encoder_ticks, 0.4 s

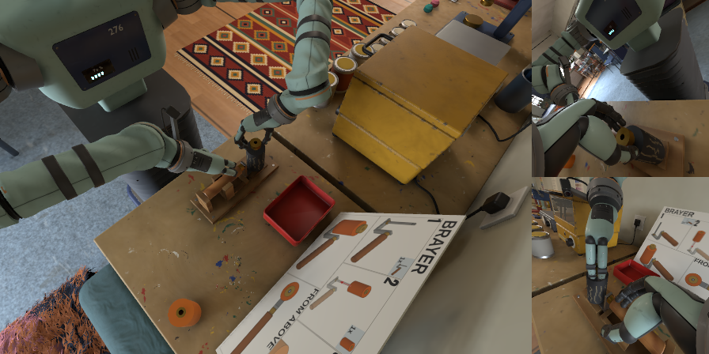R joints 95 51 -86 119 -132 47 -99, 434 42 100, -27 46 -84, 92 38 -9, 40, tips 13 13 104, 18 65 105, 4 65 105. L joints 96 62 -84 94 161 -86 -57, 456 131 121, 0 0 -100, 57 82 -1, 34, tips 13 -16 104, 18 -62 105, 3 -62 105. Torso joints 221. Base. Camera 735 -135 644, -32 36 -88, 70 71 4
3125,2625,1074,3396,551,2579,922,40,13,13,104,18,65,105,4,65,105,3138,2748,1089,3119,3884,1070,1395,34,13,-16,104,18,-62,105,3,-62,105,221,0,0,2048

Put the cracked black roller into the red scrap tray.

3125,2625,1074,3396,551,2579,921,40,13,13,104,18,65,105,4,65,105,3138,2748,1088,3119,3882,1070,1397,24,13,-22,104,18,-58,105,3,-57,105,221,0,0,2048
